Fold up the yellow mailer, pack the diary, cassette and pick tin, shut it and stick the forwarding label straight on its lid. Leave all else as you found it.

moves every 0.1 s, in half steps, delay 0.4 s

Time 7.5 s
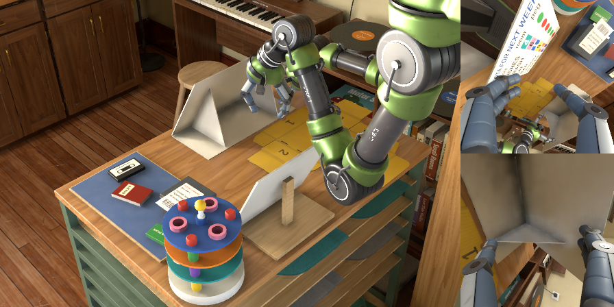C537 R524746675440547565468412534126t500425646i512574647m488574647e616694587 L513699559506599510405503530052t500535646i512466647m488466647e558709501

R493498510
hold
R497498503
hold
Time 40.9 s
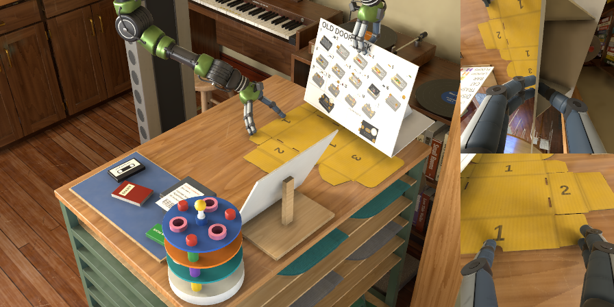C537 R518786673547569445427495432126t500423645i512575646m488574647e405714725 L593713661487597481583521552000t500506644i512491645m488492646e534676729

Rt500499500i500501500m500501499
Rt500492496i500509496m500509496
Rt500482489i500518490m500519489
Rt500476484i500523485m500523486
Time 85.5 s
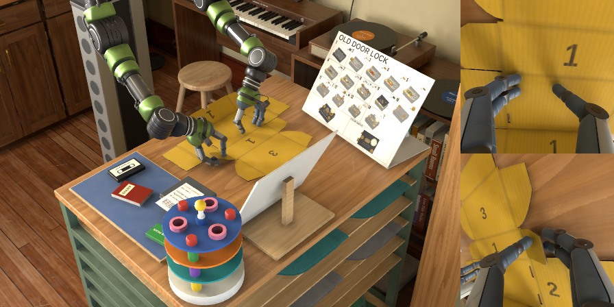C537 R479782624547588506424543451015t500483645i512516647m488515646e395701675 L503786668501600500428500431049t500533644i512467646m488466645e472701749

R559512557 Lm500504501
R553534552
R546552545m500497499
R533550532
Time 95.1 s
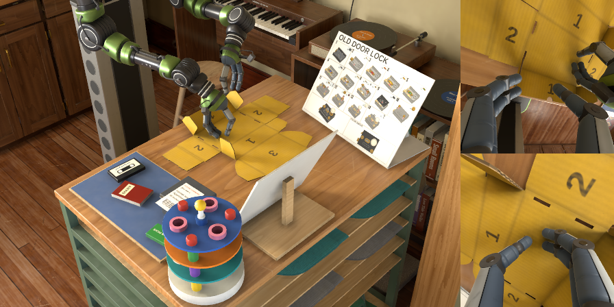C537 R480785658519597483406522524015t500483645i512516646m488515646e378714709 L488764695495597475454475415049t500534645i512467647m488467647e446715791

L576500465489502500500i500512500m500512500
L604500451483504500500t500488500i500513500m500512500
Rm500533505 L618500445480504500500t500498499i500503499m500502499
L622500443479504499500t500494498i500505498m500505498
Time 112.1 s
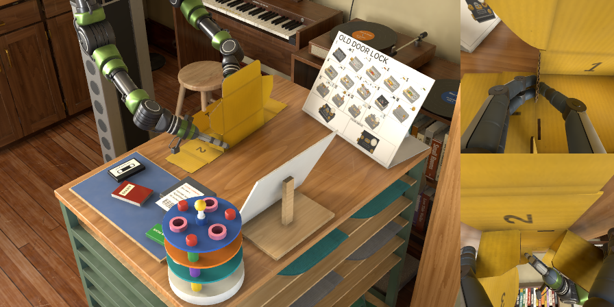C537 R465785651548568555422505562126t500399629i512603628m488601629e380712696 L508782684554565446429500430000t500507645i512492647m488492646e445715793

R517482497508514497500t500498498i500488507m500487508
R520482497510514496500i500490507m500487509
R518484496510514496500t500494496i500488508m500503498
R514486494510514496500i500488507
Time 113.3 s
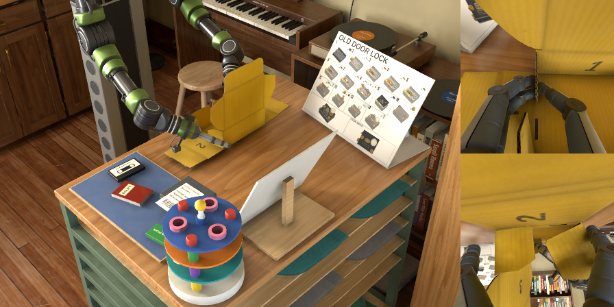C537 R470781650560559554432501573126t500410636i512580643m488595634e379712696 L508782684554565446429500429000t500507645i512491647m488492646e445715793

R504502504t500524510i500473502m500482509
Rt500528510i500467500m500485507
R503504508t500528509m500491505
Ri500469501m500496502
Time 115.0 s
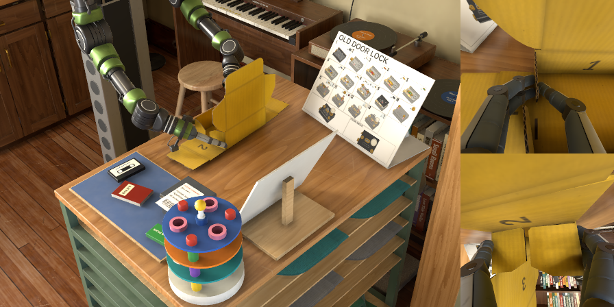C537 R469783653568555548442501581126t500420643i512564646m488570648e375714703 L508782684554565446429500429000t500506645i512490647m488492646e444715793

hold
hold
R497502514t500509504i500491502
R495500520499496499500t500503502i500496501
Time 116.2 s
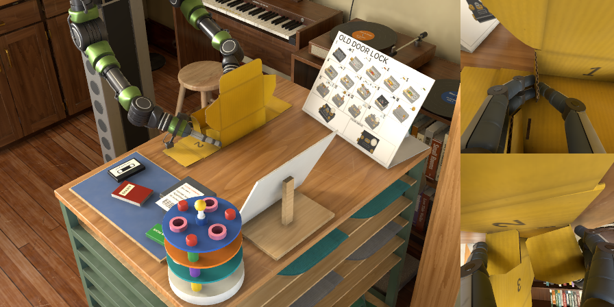C537 R466784659571553546445501583126t500410637i512567646m488576646e370714709 L508782684554565446429500429000t500506645i512490647m488492646e445715793

Rt500494495m500520482
R499500501500498500500t500497497
Rt500499499m500503496
Rm500501498
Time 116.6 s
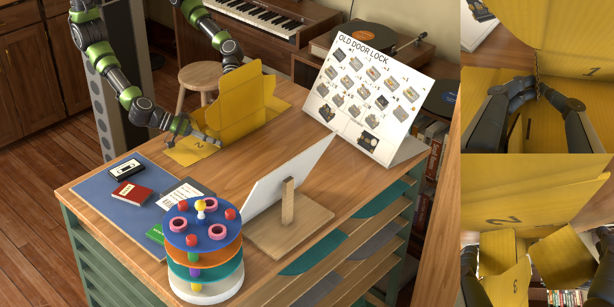C537 R466784660570553548442501582126t500400629i512599631m488604627e371714708 L508782684554565446429500429000t500507646i512491647m488492646e445715793

Rm500499499
Rm500498500
R501498501m500498500
Rm500498499
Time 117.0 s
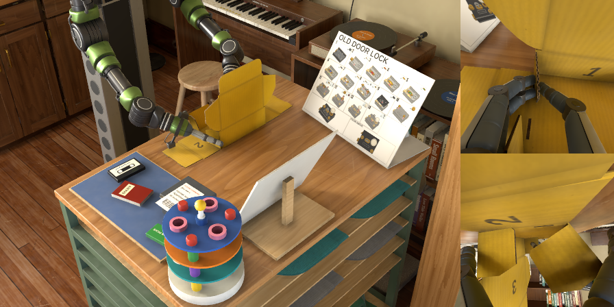C537 R466784661569553549442501581126t500399628i512602629m488611621e371714708 L508782684554565446429500429000t500507646i512491647m488493646e445715793

Rm500498499
Rm500498498
Rm500499497
Rm500501495
Rm500502493
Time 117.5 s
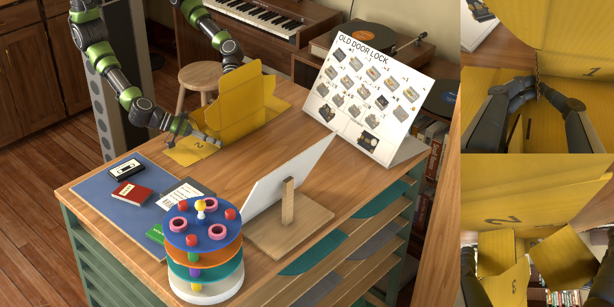C537 R466784660569553549441501581126t500398628i512602629m488607625e371714708 L508782684554565446429500429000t500507646i512491647m488493646e445715793

R503498500499502501500m500504491
R507492499497504506500m500504490
R511488497496504507500m500505489
R514484497496504510500m500504490
R511486497497504509500m500503491
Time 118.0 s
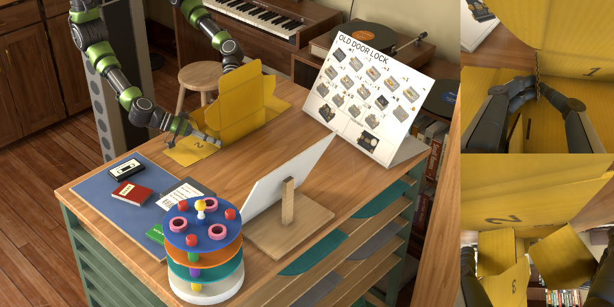C537 R466784660569553549441501581126t500398628i512602629m488607625e371714708 L508782684554565446429500429000t500507646i512491647m488493646e445715793

Rm500502492
Rm500501493
Rm500501494
Rm500501494
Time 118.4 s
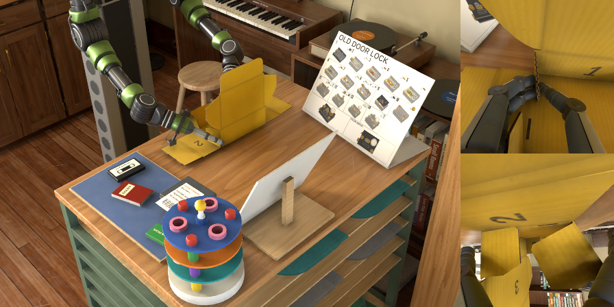C537 R468782660568557547443501582126t500398628i512602629m488612619e371714709 L508782684554565446429500429000t500507646i512490647m488493646e445715793

Rm500500494
R501500501t500506504i500494504m500490507
R503500500t500513509i500487508m500478517
R506500497t500513509i500487508m500488511
R507500496t500511508i500488508m500497502
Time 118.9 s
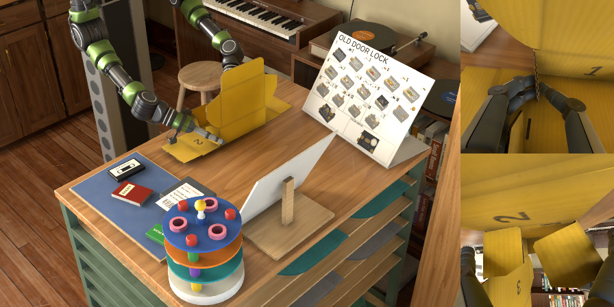C537 R468782659567557546443500582126t500398628i512602629m488613618e371714709 L508782684554565446429500429000t500507646i512490647m488493646e445715793

R508500494t500512508i500489507
R508500494t500512508i500488508
R507500496t500498499i500488507
R507500496t500502501i500501500m500499501
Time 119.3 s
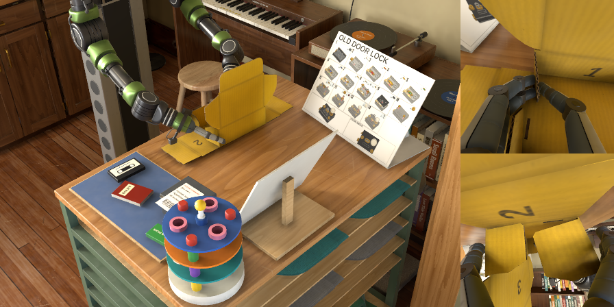C537 R469782659567557546443500582126t500412637i512589637m488600630e371714708 L508782684554565446429500429000t500507646i512490647m488493646e445715793

R508498497t500509504i500496501m500495504
Rt500517507i500490504m500491507
R506500500t500519507i500484506m500489508
Ri500484506
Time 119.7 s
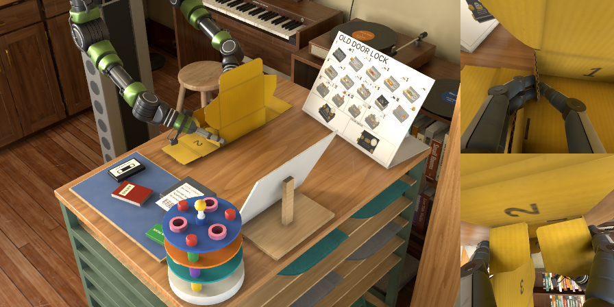C537 R469782658568557546443500582126t500415640i512582642m488602628e372714707 L508782684554565446429500429000t500507646i512490647m488493646e445715793

Rt500518506i500481507m500488506
Ri500481507m500490505
Ri500480507 Lm500506498
R501502504m500498501
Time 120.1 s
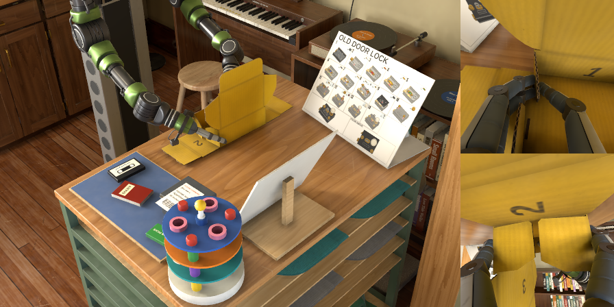C537 R470782657568557546444500583126t500425645i512578643m488593636e373714707 L508782684554565446429500429000t500507646i512490647m488493646e445715793

Ri500480507
hold
R501502504
hold
hold
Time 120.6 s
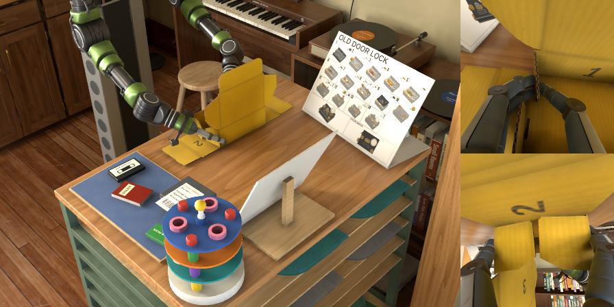C537 R470782657568557546444500583126t500426645i512577644m488586639e373714707 L508782684554565446429500429000t500507646i512490647m488493646e445715793

hold
L499508501t500493497i500510496m500505498
Rt500516505i500479507 L499504501t500498499i500503499m500501499
L499502501t500501500i500499500m500499500
L499500501500500500500t500502500i500498500m500498500
L500496500t500503500i500497500m500497500
L497490503t500505500i500497500m500496500
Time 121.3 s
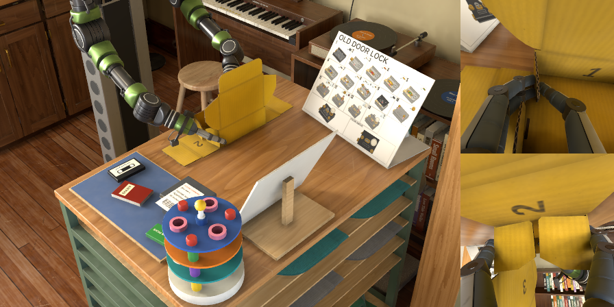C537 R470782656568557546444500583126t500426645i512577644m488586639e373714706 L508782684554565446429500429000t500507646i512490647m488492646e445715793

L486470520500502500500t500508500i500494499m500492500
L474448538503504503500
Rt500515505i500478507m500498501 L464432557504506504500i500499499m500497500
L460422564506506506500
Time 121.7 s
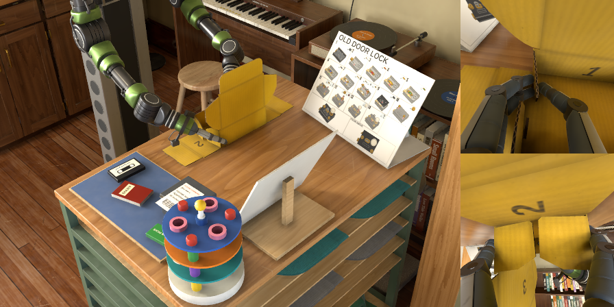C537 R471782657568557546444500583126t500426645i512577644m488586639e373714707 L508782684554565446429500429006t500511646i512486648m488489646e444715793

Ri500477508m500493503 L458420566506506506500m500502500
Rt500516503i500475507m500491503 L467426563506506508500
L511452558506504523500i500501500
L560480550505500541500
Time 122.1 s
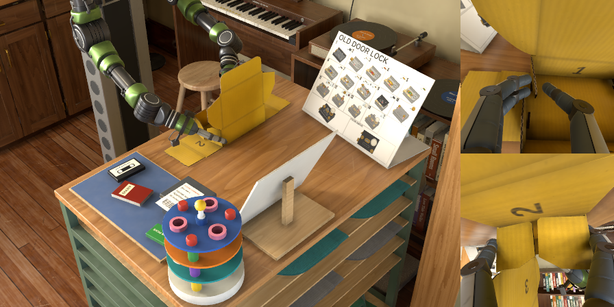C537 R470782657567557546443500582126t500428646i512576645m488585639e373714706 L503772691551567446427500431017t500517646i512483647m488483646e438714802

Rt500518504m500499501 L600500547506496557500
L618510545506494562500
L625512547508494564500
L625514547508494564500
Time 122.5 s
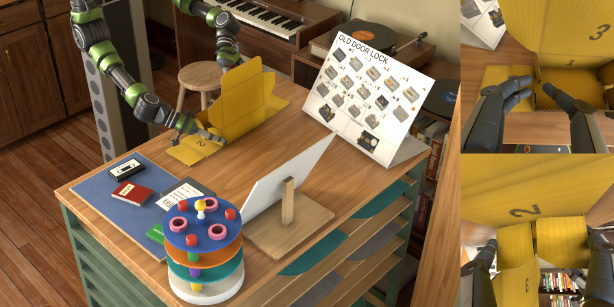C537 R470782657567558546443500582126t500427645i512574646m488578642e373714706 L502764701542574447426494433016t500517646i512484647m488484647e433713804

L625512547506494565500
Rt500517505m500497502 L618512545506496562500
L587506534506496545500
hold
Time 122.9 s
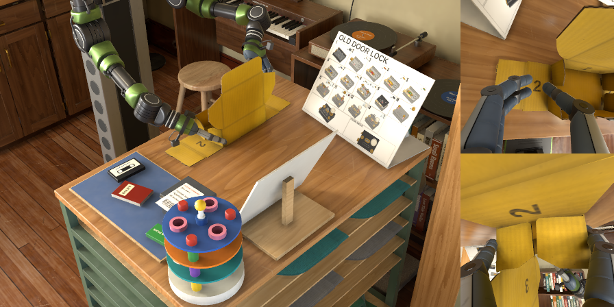C537 R471782657567558546443500582126t500427645i512575646m488579642e373714706 L521766707516586451434472430016t500517646i512484647m488484647e449715789

L516500510
hold
L497496503500500500500
hold
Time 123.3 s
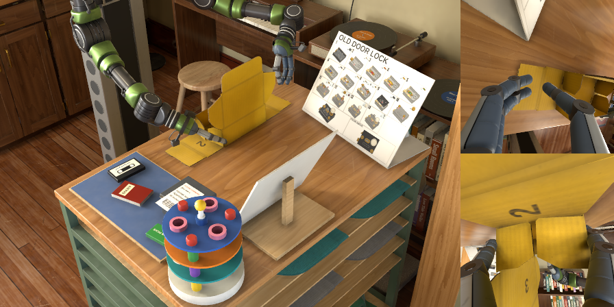C537 R471782657567558546443500582126t500427645i512574646m488579642e373714706 L536768713492588453446457428016t500517646i512484647m488484647e470711782

Ri500478506m500496501
L500500500
L496512510500496500500
L486532528500490500500
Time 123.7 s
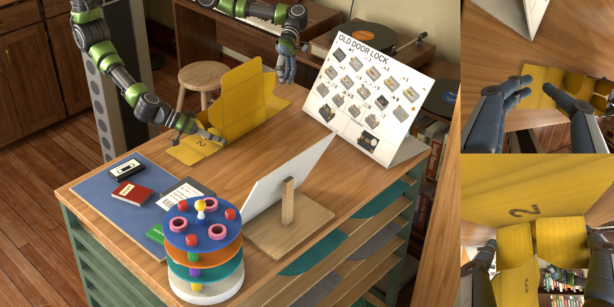C537 R470782657567557546444500583126t500426645i512574646m488579642e373714707 L536768714491588453446456428016t500517646i512484647m488484647e471711782

L483556537500488500500
L485576530
L490576516
L496560507
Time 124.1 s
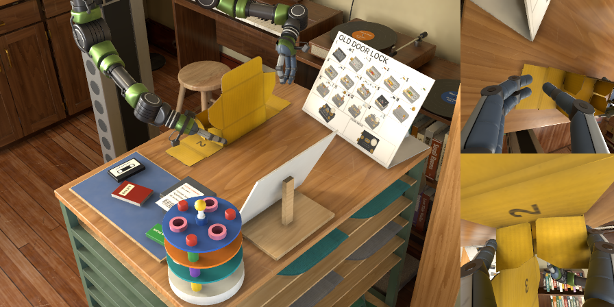C537 R471782657567558546443500582126t500427645i512574646m488577642e373714706 L536770715492588453448456427016t500517646i512484647m488484647e470711782

L499540501
L497522500
Rm500496502 L493512496
L486504492
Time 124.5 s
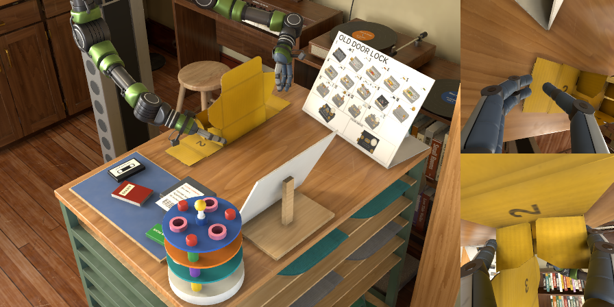C537 R470782657567558546444500583126t500427645i512574646m488577642e373714707 L534781719493588453451456425016t500517646i512484647m488484647e469712783

L480502486
L479500482
L481498485
L486496489
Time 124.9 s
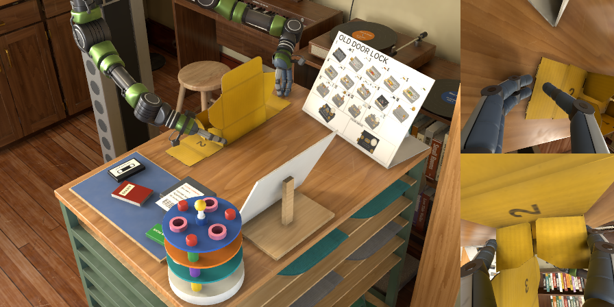C537 R471782657567558546443500582126t500426645i512574646m488577642e373714706 L534784718494588453451456425016t500517646i512484647m488484647e470711783

L490494493
L493488496m500506499
L493480496501498499500m500508499
L491470494504496496500m500510498
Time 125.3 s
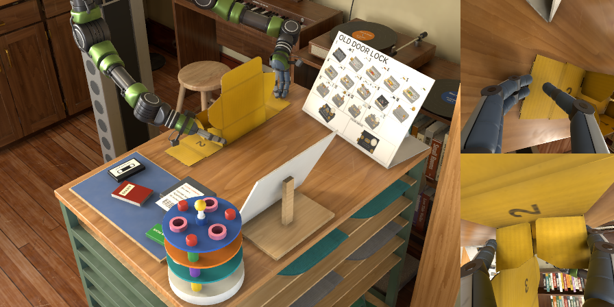C537 R470782657567558546444500583126t500426645i512574646m488577642e373714706 L532784716494588453450457425018t500517646i512484647m488480647e468712783

Rm500495502 L487462490510494490500m500512497
L480460486517492483500m500513496
L474458478524488476500m500514496
L469460472528486471500m500516495
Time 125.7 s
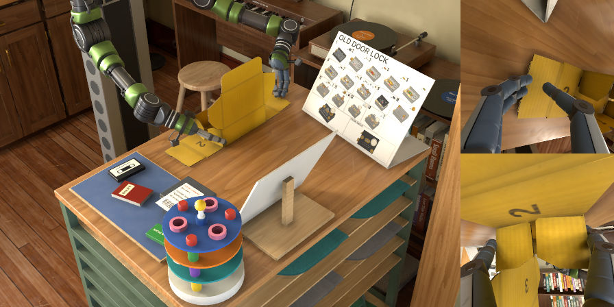C537 R470782657567558546443500583126t500426645i512574646m488577642e373714706 L531782715495589454451458424019t500517646i512484647m488477649e466712783

L464462468529486470500m500517495
L461466465528486471500m500518494
L473470476m500519493
L497474503500498500500m500520493
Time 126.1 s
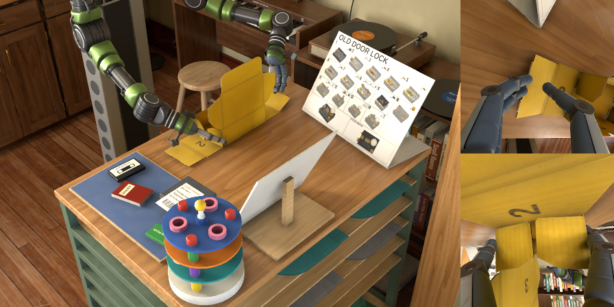C537 R470782657567558546443500582126t500426645i512574646m488577642e373714706 L529776713508594466451474417019t500517646i512484647m488477649e457714785

Ri500479506m500494503 L526502531483506517500m500519493
L552542553471512527500m500507498
L554572556465514533500m500492504
L542582543464516534500m500489505
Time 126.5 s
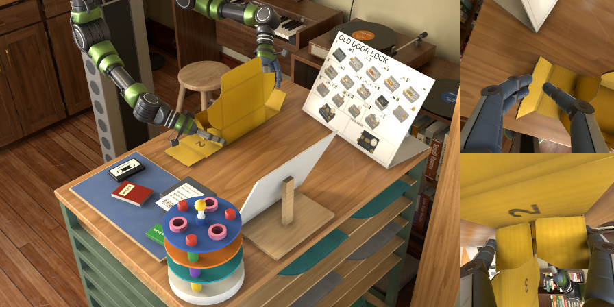C537 R470782657567558546443500582126t500426645i512574646m488577642e373714706 L526770710521595478453490412014t500517646i512484647m488488645e452714787

L523566525468512530500m500490503
L504540510
L491520497
L481506487
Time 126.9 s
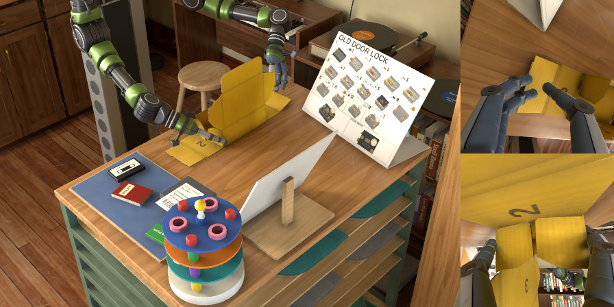C537 R471782657567558546443500582126t500426645i512574646m488577643e373714706 L533779717503592461450468419013t500517646i512484647m488489645e462713784

L473484476499500499500
L464450468497500497500
L459420462494500494500
L454402461491500492500
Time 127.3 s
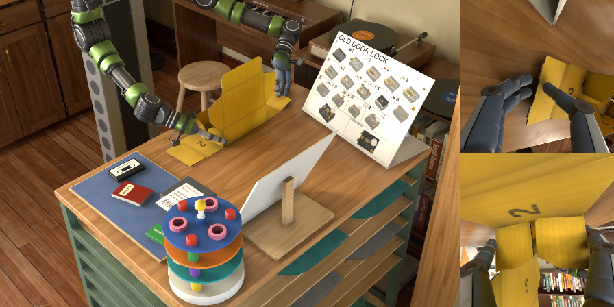C537 R471782657567558546443500582126t500426645i512574646m488577643e373714706 L533785717494588453451457424016t500517646i512484647m488484646e468712783

L449398458490502490500
L441402451489502489500
L433412443489500489500m500502500
L424426434487500490500m500503500
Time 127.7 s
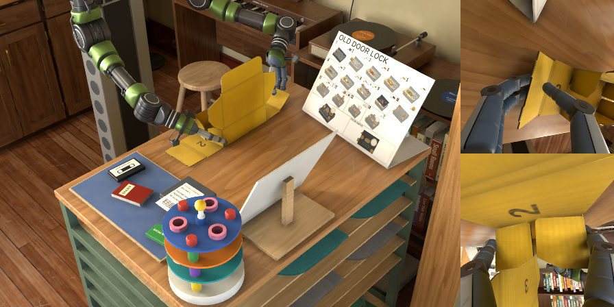C537 R471782657567557546444500583126t500426644i512573646m488577643e373714706 L527775711497587451450456425017t500517646i512484647m488483647e461713785

L419444429487500490500m500504500
L414462422487500490500m500505499
L413484420487500490500
L413508420489500492500
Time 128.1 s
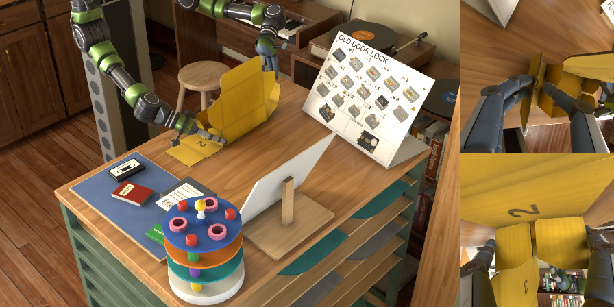C537 R470782657568557546443500582126t500426644i512573646m488576643e373714706 L518760703502584447447456428017t500517646i512484647m488481647e451715788

Rt500519505i500481505 L439504446
L480474486494500497500m500503499
L522440527496500499500
L549422553496500496500m500503499
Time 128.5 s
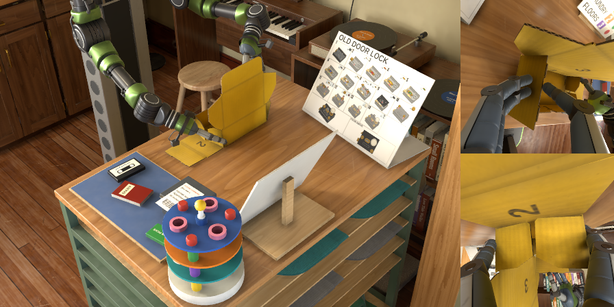C537 R470782657567558546444500583126t500426644i512573646m488576643e373714706 L505756690507581442444454431016t500517646i512484647m488484647e446715791

L552432556m500502499
L534456539
Lm500499501
L504492507m500497501
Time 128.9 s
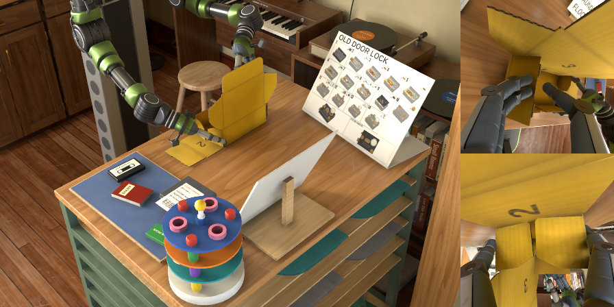C537 R471782657567557546444500583126t500426644i512573646m488576643e373714706 L504750690508579439444453432015t500517646i512484647m488486646e444715792

hold
hold
hold
hold
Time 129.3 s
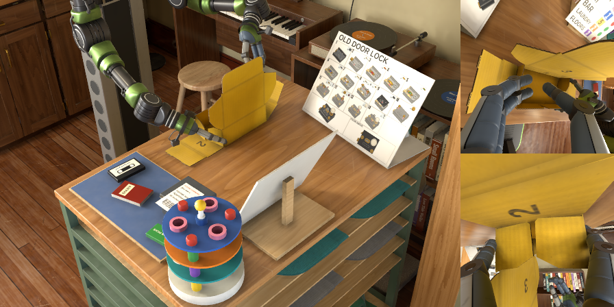C537 R471782657567558546444500583126t500426644i512573646m488576643e373714706 L509745695509579439443454432015t500517646i512484647m488486646e445715792

L497498503
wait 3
L527514532499508496500t500503500i500497500m500496500
L557528562500518492500t500512500i500488500m500488500
L583540587501524487500t500516500i500484500m500484500
L592546595503526486500
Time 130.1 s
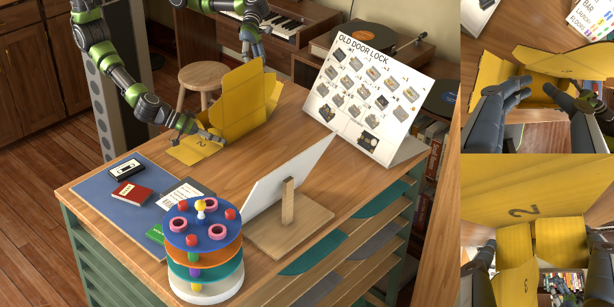C537 R471782657567558546444500583126t500426644i512573646m488576643e373714706 L509745695509579439443454432016t500517646i512484647m488484647e444715792

L594548598503526486500
L593550597503526486500
L584564588503524489500
L572582576504522493500
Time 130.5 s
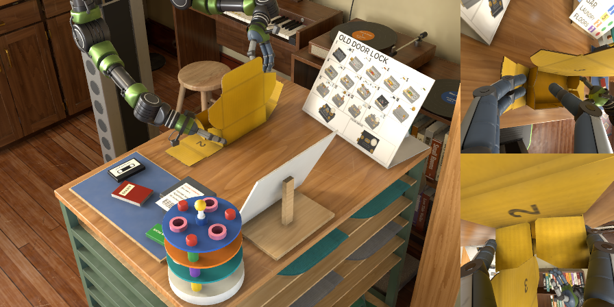C537 R470782657567558546444500583126t500426644i512573646m488576643e373714706 L519750706507578438434457439044t500532646i512470647m488470647e450715789

L550606555504516499500
L530614532501510504500
L497582500496508510500
L469536472492510514500
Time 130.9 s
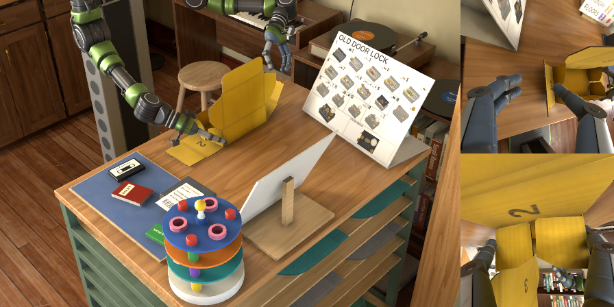C537 R471782657567558546444500583126t500426644i512573646m488576643e373714706 L534760720503579438423462448049t500534646i512468647m488467647e462713786

L447500454487512516500
L439484446485514519500
L434480444482516521500
L434482441480516523500
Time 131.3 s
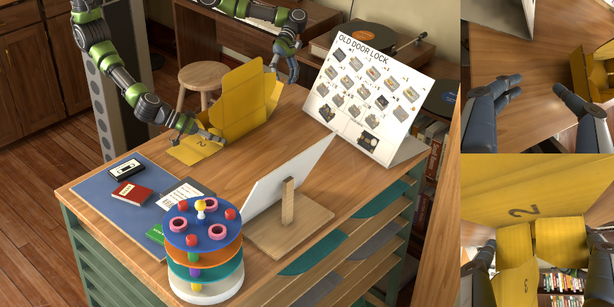C537 R471782657567558546444500583126t500426644i512573646m488576643e373714706 L536774722496577437422458454049t500534646i512468647m488467647e472711785

L434490444478516523500
L433496443479516524500
L431500444483512520500
Ri500482505 L430500446490508513500
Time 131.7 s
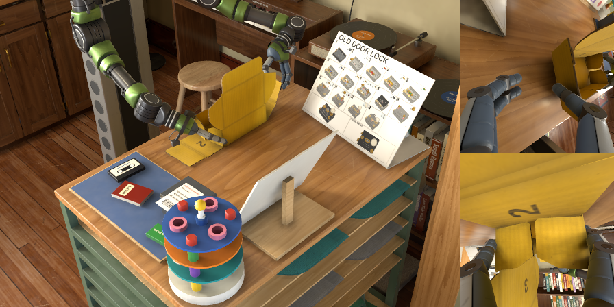C537 R470782657567558546444500583126t500426644i512573646m488576643e373714707 L526772713483570431424446464049t500534646i512468647m488467647e472711782

L427500446503500500500
L426500450514492489500
L432504456525484480500t500501500
L437510464531480474500t500503500
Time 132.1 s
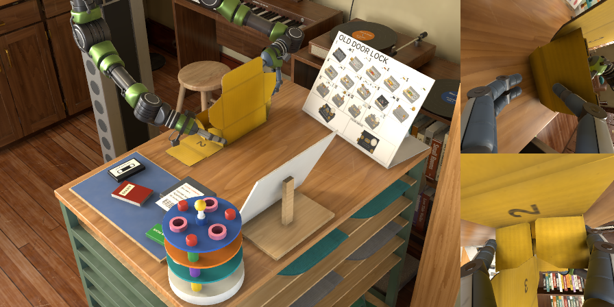C537 R471782657567558546443500582126t500426644i512573646m488576643e373714706 L515771703470561426428435475049t500533646i512468647m488467647e473710779

L452522475532478470500
L466528486532478470500t500502500
L482524496522484477500
hold
